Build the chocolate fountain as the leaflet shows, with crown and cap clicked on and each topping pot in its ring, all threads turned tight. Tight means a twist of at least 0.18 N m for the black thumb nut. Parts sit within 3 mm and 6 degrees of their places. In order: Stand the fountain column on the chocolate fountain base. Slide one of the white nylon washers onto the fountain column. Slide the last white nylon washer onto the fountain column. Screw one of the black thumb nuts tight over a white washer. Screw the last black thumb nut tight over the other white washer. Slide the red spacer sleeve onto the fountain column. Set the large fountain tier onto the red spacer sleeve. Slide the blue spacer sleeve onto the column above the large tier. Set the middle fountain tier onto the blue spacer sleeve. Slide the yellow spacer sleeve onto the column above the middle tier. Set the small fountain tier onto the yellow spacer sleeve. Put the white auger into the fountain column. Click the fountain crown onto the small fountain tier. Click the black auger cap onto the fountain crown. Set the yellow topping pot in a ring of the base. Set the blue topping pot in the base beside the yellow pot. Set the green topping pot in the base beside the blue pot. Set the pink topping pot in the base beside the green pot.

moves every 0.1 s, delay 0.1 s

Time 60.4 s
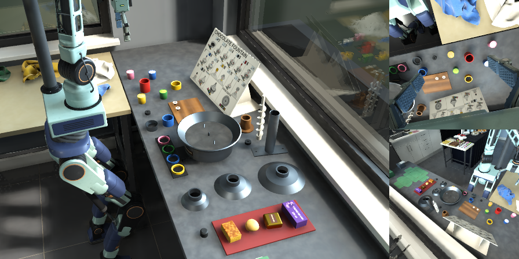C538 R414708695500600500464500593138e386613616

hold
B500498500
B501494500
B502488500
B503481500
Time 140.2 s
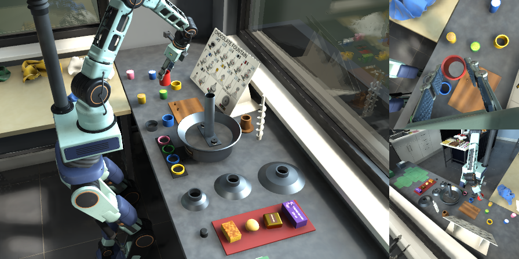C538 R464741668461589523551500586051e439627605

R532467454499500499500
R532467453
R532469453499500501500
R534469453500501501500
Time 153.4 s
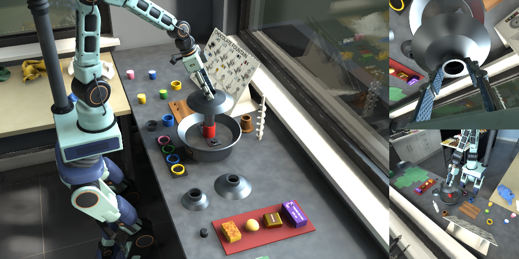C538 R510725604542591497506500600052e413613578

R500514500
R500530500
R500542500
R499546499
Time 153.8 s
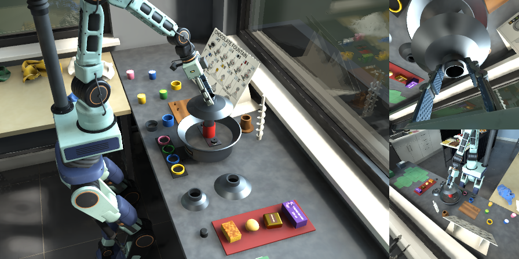C538 R510734604542591497506500600052e417614581

R499547499
R499545500
R499536500
R499524499
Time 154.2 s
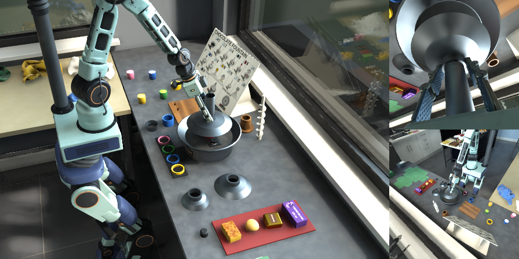C538 R510756604542591498506500600052e431621596

R499512499
hold
hold
R499500500500500500528
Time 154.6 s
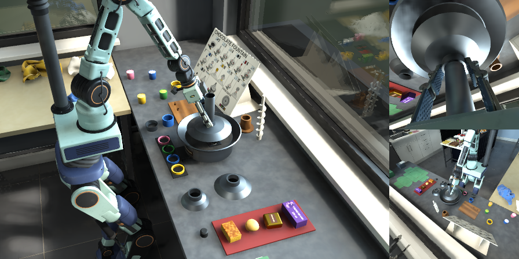C538 R510759604542591498506500600052e433622599

hold
R500500500
hold
hold
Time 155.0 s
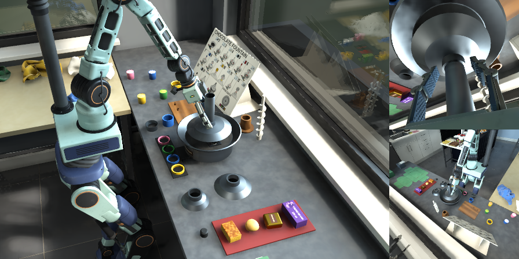C538 R510759604542591498506500600081e433622599

hold
R499498500
R495490500
R490482501
R485482502500501503500
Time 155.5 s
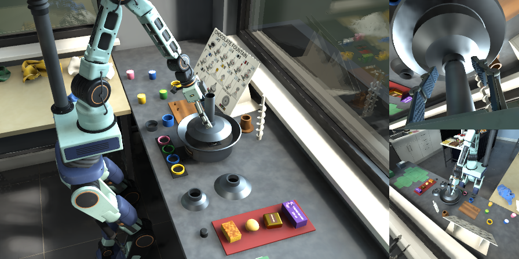C538 R508756604542591498506500600080e429620596

R480487505500502507500
R470491512501502513500
R459494521502502518500
R454500530502501520500
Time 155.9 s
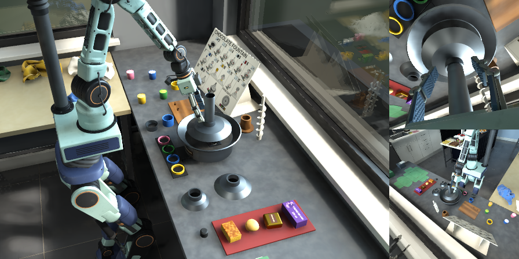C538 R499751607533594497508500600080e425617589

R456508537502499519500
R460516542502498518500
R465522543502497516500
R469528545501495514500
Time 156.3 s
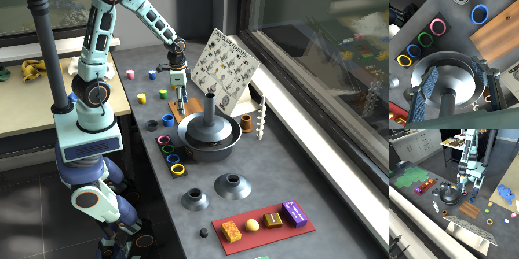C538 R481753621506600499508500600080e428618590

R474532544501495512500
R478536542501495511500
R484536537501496510500
R489530526501498508500
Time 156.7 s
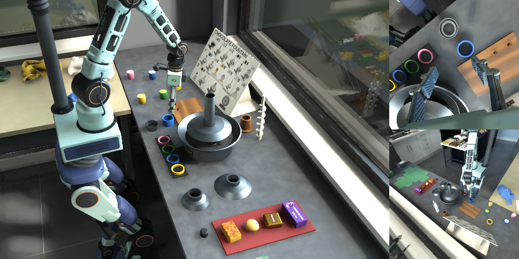C538 R469766640488599499500501600080e440627604

R494522515501500505500
R497512506
R500504502501500500500
hold
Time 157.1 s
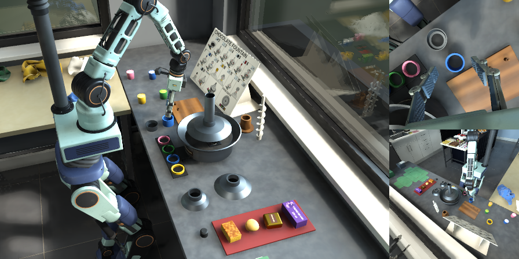C538 R465776648479598499498501600080e448636611

hold
R498515499
R497528499
R497532499
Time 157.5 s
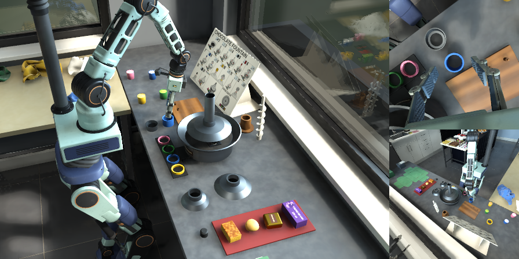C538 R465778648479598500498500600080e449637612

R498525500
R498515500
hold
hold
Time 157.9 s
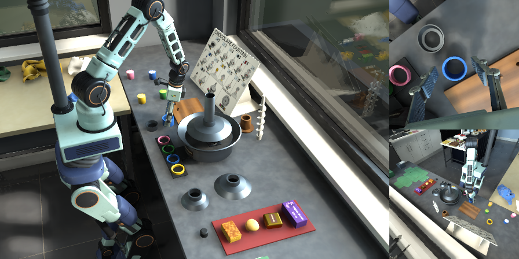C538 R464789648479598499498500600080e454643616

hold
R500500500500500500466
hold
hold
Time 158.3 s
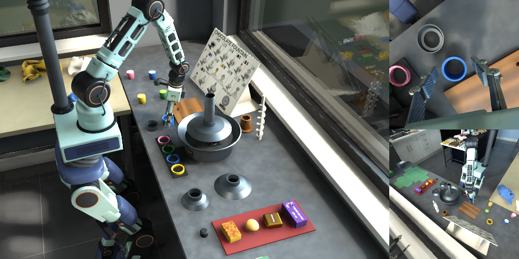C538 R464789648479598499498500600073e454643616

hold
hold
hold
R500498499
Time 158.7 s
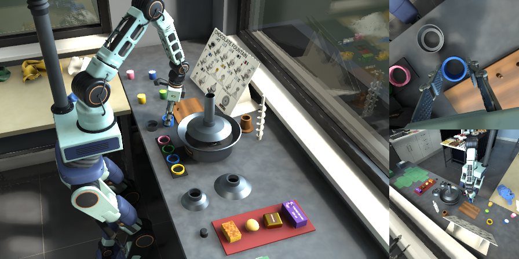C538 R464789648479598499498500600051e454643616

R502489498500500500493
R506478496500500500504
R512463491
R517450486500500499500
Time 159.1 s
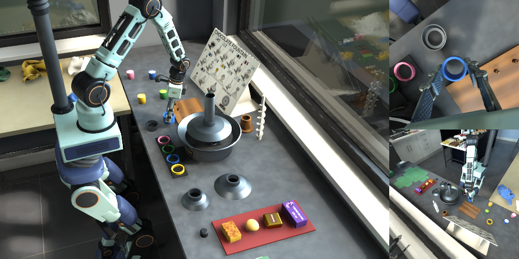C538 R466782646479598500498500600051e452640614

R520443483
R521442482
R523443481499499500500
R523445480
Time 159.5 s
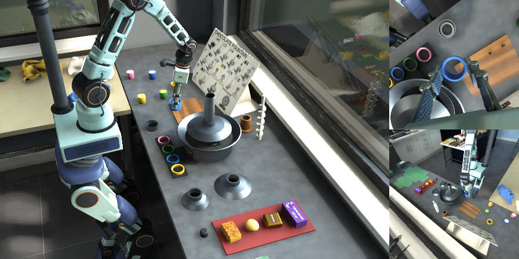C538 R475758639481598500498500600051e443627601

R525445478500499500500
R527446476500499500500
R529449474499498500500
R531453471499498500500
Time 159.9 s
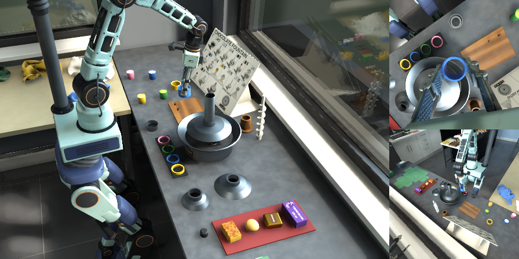C538 R486734629482598500497499600051e435621591

R534457468500498501500
R536463465500497501500
R537477463499496501500
R534492465499496501500
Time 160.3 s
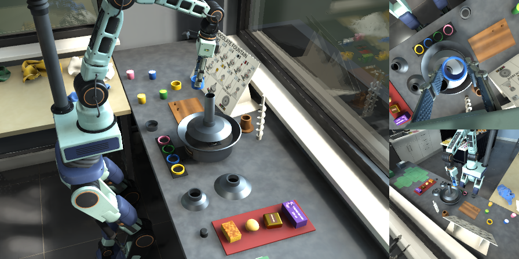C538 R500716615481598499493499600051e436620586

R527504472499497502500
R518510482500497501500
R509508492
R503503497
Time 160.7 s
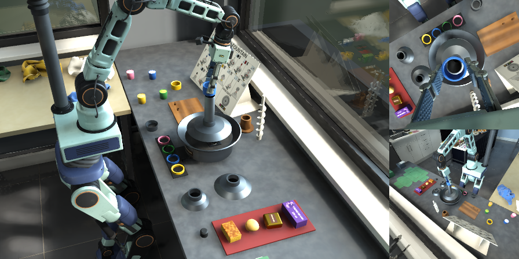C538 R511718604479598498488499599051e445624585

hold
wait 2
R499500501
R499501501
R500503501
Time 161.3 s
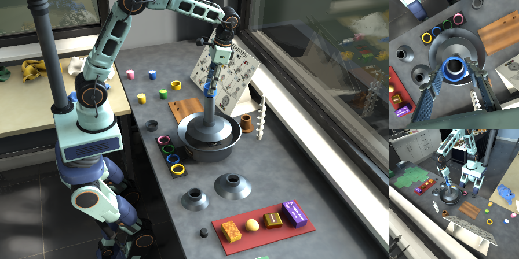C538 R511718604479598498488500599051e445624584

R500505500
R500505500
R500505500
R500505500
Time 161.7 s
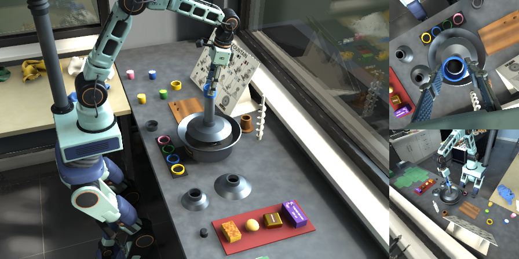C538 R511720604479598498488500599051e445624585

R500505500
hold
hold
hold
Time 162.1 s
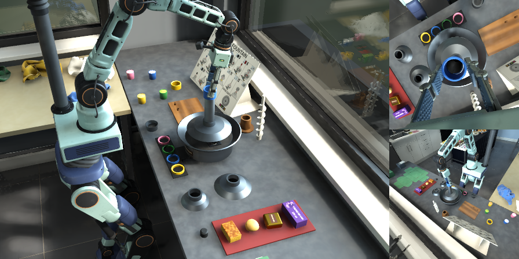C538 R511722604479598498488500599051e446624585

R500512500
R500526500
R500537500
R499541500
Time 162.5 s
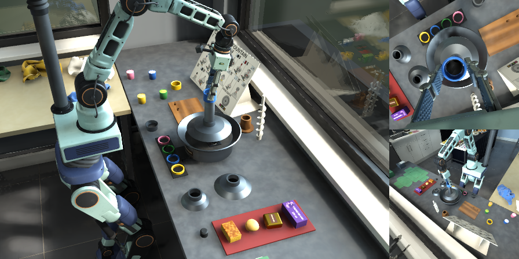C538 R511727604479598498488500599051e447625585

R499541499
R500539499
R500530500
R499521500
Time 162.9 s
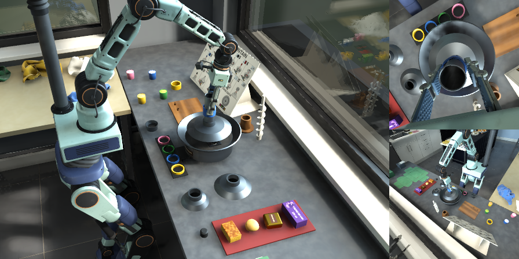C538 R511745604479598498488500599051e454630587

R499511500
R500503500
hold
hold
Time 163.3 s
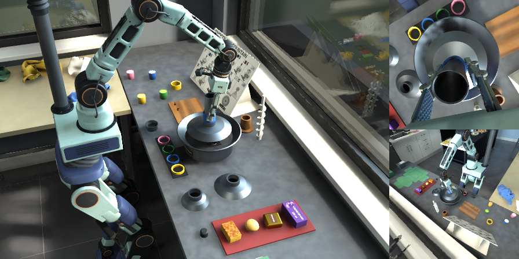C538 R510751604479598498488500599051e456632588

R500500500500500500529
hold
hold
R500500500
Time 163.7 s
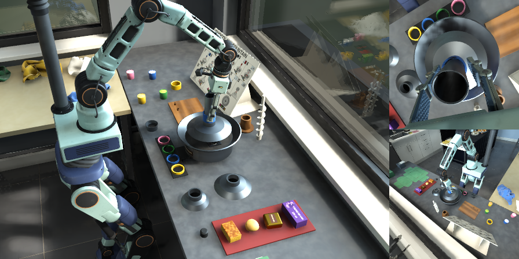C538 R510751604479598498488500599069e456632588

hold
hold
R501494500
R504483501
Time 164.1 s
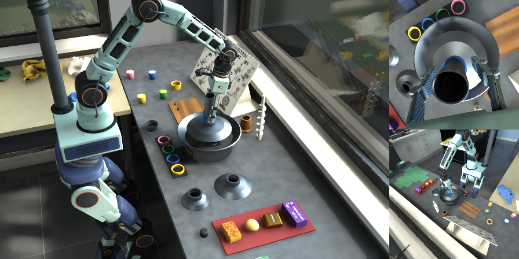C538 R510750604479598498488500599080e456632588

R510478501500501500500
R518482501
R531487498500502501500
R544490492500503501500
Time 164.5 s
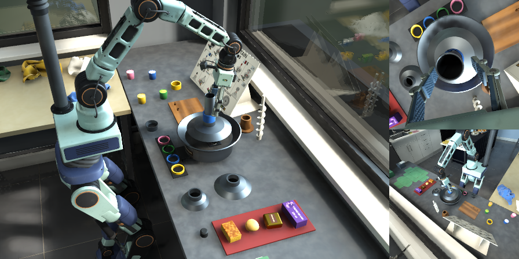C538 R516742605479598498489500599080e456631588

R548494482500503501500
R543500471499501502500
R531509460
R520517450500498502500
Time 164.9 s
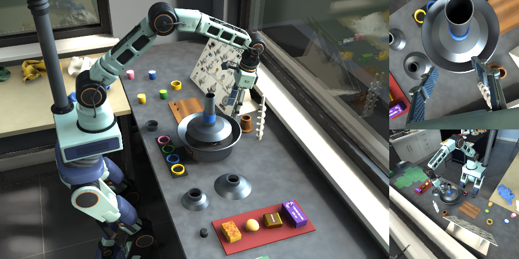C538 R535740596476597498492500600080e469643586

R509523444500497502500
R501528442500496502500
R495532443500496502500
R491534446499497503500
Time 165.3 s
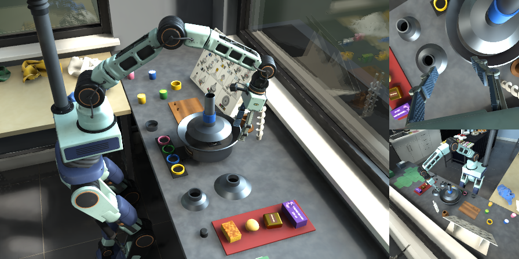C538 R539751572473596497487500599080e476651577

R490537450499497503500
R492539455499498503500
R495537463499499503500
R499529477499500503500
